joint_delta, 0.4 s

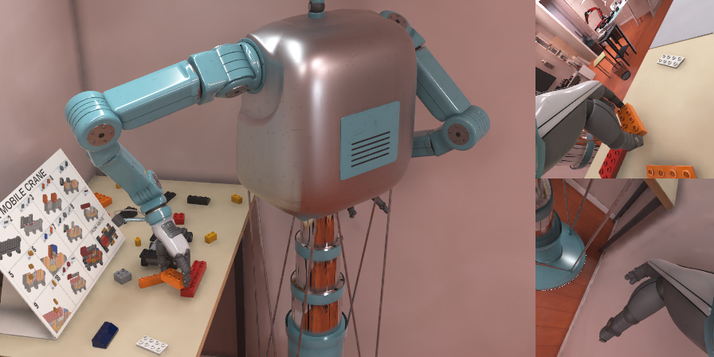R joints -51 14 -4 123 -2 -52 -10, 93 -275 -12, -28 -30 -91, 87 33 -38, 96, tips 15 -12 123, 21 106 124, 4 106 125. L joints 50 82 -115 118 -100 58 47, 60 392 56, 0 0 -100, 97 23 0, 39, tips 15 -9 124, 14 -81 125, 6 -44 65. Torso joints 435. Base. Camera -1142 999 982, 72 -53 -45, -59 -80 -1

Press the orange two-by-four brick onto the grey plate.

Rt500500500i500500500 L557438601431700525616485t501471495i503528494m500500498 B500500500
